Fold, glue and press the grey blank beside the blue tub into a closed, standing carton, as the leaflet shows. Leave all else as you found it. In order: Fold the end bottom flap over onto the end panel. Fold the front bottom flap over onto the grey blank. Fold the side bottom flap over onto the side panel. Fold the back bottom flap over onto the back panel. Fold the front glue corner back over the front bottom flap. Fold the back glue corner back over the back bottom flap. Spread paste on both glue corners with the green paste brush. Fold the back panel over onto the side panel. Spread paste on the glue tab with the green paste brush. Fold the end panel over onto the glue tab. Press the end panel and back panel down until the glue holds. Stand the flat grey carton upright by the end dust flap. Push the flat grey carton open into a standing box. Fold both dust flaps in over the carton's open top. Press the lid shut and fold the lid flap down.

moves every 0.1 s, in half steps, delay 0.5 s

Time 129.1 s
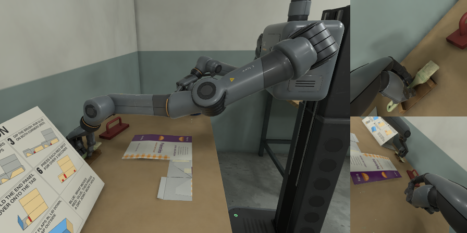C521 R510579506484598492412482457000t535577595i530610621m506540565r487537559e617556559 L415602420500600500594500467007t517467624i525441624m506444624r486457556e525543394

Lt500490497i500504499m500506497
Lt499500500i500501500m500501500
Lt500501500i500499500m500499500
Lt500501500i500498500m500498500
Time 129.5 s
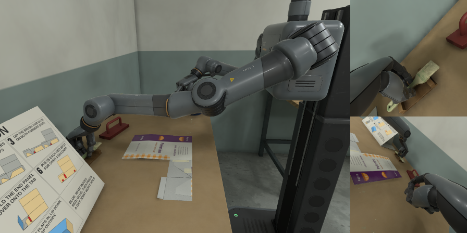C521 R510579506484598492412482457000t535577595i530610621m506540565r487537559e617556559 L415602420500600500594500467007t517467624i525441624m506444624r486457556e525543394

Lt500501500i500497500m500498500
Lt500502500i500497500m500497500
Lt500507499i501492500m500491500r500501504
Lm500491500r500502506
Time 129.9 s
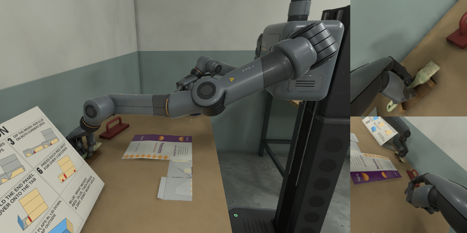C521 R510579506484598492412482457000t535577595i530610621m506540565r487537559e617556559 L415602420500600500594500467010t517468624i525441625m506443624r486457556e525543394

Lm500493500r500503507
Lr500501506
Lr500500504
hold
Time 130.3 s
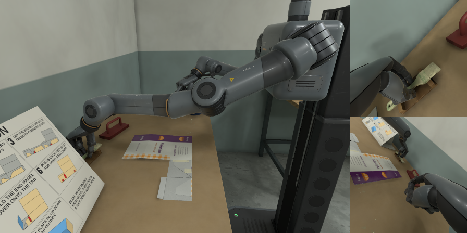C521 R510579506484598492412482457000t535577595i530610621m506540565r487537559e617556559 L415602420500600500594500467017t517471624i525437624m506438624r487458557e525543394

L500494500r500500501
L500480500r500500501
L500456500t500499500
L500428500
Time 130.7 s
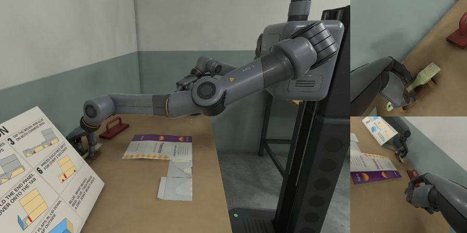C521 R510579506484598492412482457000t535577595i530610621m506540565r487537559e617556559 L415602420500600500594500467028t517476623i525431625m506431624r487460565e525543394

L502430501
L502460501
L500492500501500498500
L498500499
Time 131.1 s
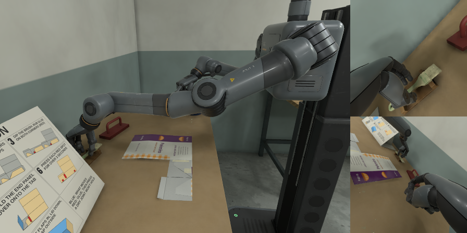C521 R510579506484598492412482457000t535577595i530610621m506540565r487537559e617556559 L415598420500600500594500467028t517476623i525431625m506431624r487460566e525543392

hold
Lt500501501i500498501
Lt500509502i501489502m500507496
Lt500522502i502476502m500521478
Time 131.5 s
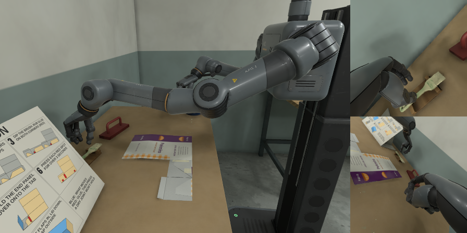C521 R511579506484598492412482457000t535577595i530610621m506540565r487537559e617556559 L416588420500600500594500467027t517475623i525431625m506431624r487460567e525542389

Lt500531499i503469499m500523463
Lt500529497i502475497m500514461
hold
Lm500502490
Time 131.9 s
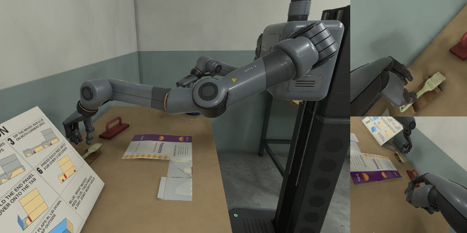C521 R510579506484598492412482457000t535577595i530610621m506540565r487537559e617556559 L415588420500600500594500467029t517476624i526430625m506431624r487460567e525542389

Lm500501494
Lm500501496
R503506479502498496500 L521502491500502500500t500495501i499505501
R504514443505498491500 L559508475499508497500t500490502i499511501
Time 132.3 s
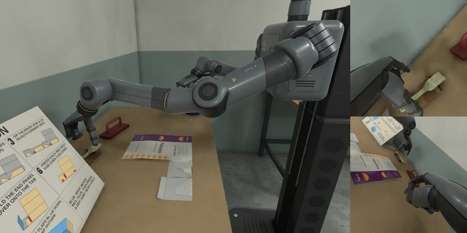C521 R510579506484598492412482457000t535577595i530610621m506540565r487537559e617556559 L415588420500600500594500467068t516510623i529396624m506455581r487460567e525542389

R506520414507498488500 L587512461499510497500t500485501i499511501
R507522404508496486500 L597512455499512497500t500486496i499512497
R507522404509496484500 L599512456498512495500t500489492i499511491
R506524410508496486500 L595512459498512495500t500489486i499512486
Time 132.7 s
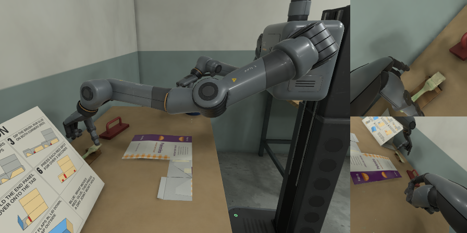C521 R511579505485599493412484456000t535577595i530610621m506540565r487537559e616557559 L417588420500600500594500466069t517512622i529396624m506456575r487460567e526544387

R506524410508496486500 L595512456498512495500t500489487i499511487
R506524410508496486500 L590512451498514495500t500498499i500501500
R506522405508496486500 L587512445498514495500t501495499i500504499m500500498r500500498
R506524405508496486500 L582512438498512495500t501497498i500503498m500500499r500500501
